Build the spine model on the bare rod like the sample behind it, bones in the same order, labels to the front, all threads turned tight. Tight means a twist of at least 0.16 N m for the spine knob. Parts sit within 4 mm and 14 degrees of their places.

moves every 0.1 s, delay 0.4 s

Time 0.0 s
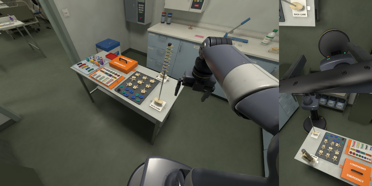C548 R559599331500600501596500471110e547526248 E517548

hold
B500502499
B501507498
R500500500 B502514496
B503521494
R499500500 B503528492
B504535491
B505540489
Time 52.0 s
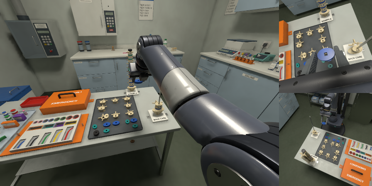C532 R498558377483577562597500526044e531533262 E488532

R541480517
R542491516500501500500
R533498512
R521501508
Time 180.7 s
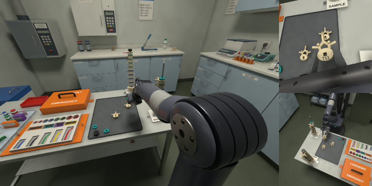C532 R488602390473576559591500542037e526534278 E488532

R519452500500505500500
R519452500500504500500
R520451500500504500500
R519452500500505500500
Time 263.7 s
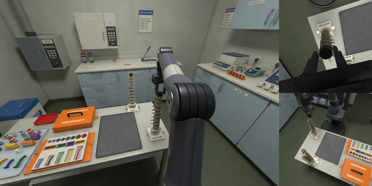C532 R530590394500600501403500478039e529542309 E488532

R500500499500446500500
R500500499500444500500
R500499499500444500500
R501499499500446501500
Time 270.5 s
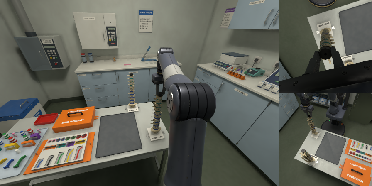C532 R530591393500600501403500478030e529541309 E488532

R500499500500496500500
R500500500500478500500
R500500499500458500500
R500499499500448500500
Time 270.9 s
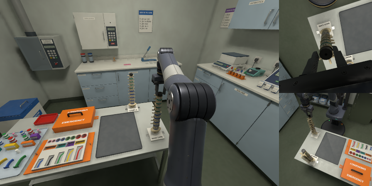C532 R531591393500600501402500478039e529541309 E488532

R500499499500446500500
R500500499500446500500
R500500499500447500500
R501499499500446501500
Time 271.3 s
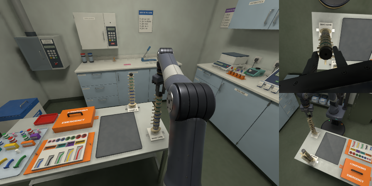C532 R530591393500600500420500440039e529542309 E488532

R501499499500446501500
R501500499500447500500
R500500499500447500500
R500499499500446500500
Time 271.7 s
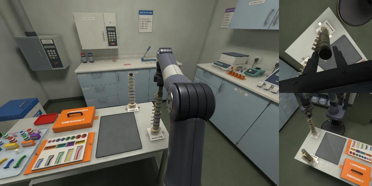C532 R530591393500600500488500401039e529542309 E488532

R500499500500446500500
R500499500500445500500
R500500499500445501500
R501500499500446501500
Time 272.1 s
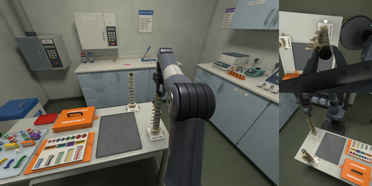C532 R530591393500600500570500429039e529542309 E488532

R501499499500446500500
R501499499500446500500
R500499499500446500500
R500500499501446500500
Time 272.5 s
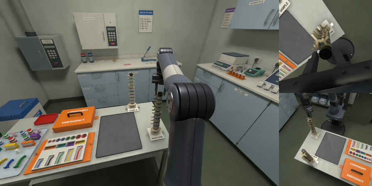C532 R530591393500600500600500492039e529542309 E488532

R500500499501447500500
R501499499500446500500
R501499500500445500500
R500500500500445500500
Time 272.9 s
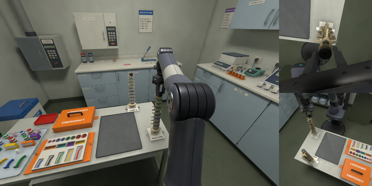C532 R530591393500600501568499573039e529541309 E488532

R500500499500446500500
R500499499500446500500
R501499499500450500500
R501499499500468500500
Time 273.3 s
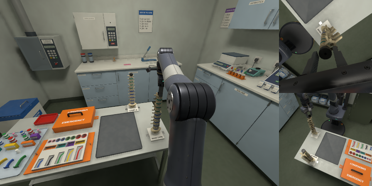C532 R530591393500600501504499600039e529541309 E488532

R500500499500489500500
hold
R500499499500500500482
R501499499
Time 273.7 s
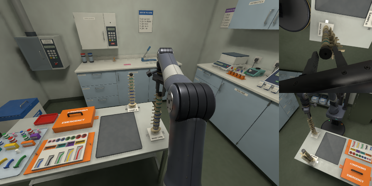C532 R530591393500600501435500576039e529542309 E488532

hold
hold
R501500499500504500500
R501500499500523500500
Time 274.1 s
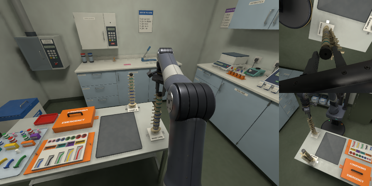C532 R530591393500600500432500573032e529542309 E488532

R501500499500543500500
R501500499500552500500
R501500499500554500500
R501500499500555500500
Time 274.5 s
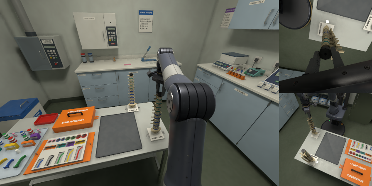C532 R530591393500600500437500577030e529542309 E488532

R501500499500555500500
R501500499500554500500
R501500499500555500500
R501500499500555500500
